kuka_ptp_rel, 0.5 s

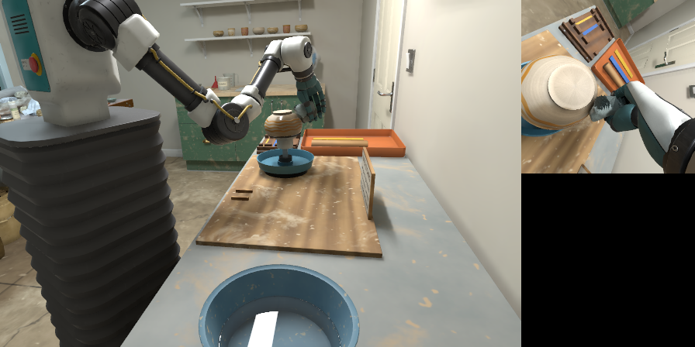R joints 30 23 98 23 -98 -31, 530 -374 189, -3 -33 -94, 87 45 -18, 0, tips 15 47 121, 22 59 125, 4 55 125, -13 51 122, -28 54 109. Torso joints 449. Base. Camera -405 -890 412, 73 58 -36, 60 -80 -5

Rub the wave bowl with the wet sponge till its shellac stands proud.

PTP_REL {A1 -5.48, A2 2.90, A3 7.63, A4 -4.08, A5 -2.53, A6 11.96}
SET_base({forward 0.3, left 0.2, turn_left -0.01})
